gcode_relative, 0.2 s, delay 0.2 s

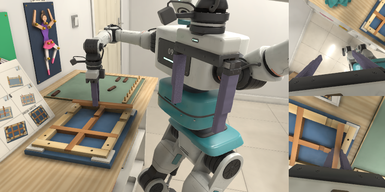R 356 -280 74, 0 -1 -100, -47 -88 1, 23. L 300 322 312, 0 0 -100, 0 -100 0, 128. Base. Camera 602 649 537, -43 -80 -41, -89 46 3

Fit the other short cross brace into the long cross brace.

T1 G91 G1 X14.1 Y12.1 Z-7.7 A-0.4 B-0.1 C-3.7 S0.0
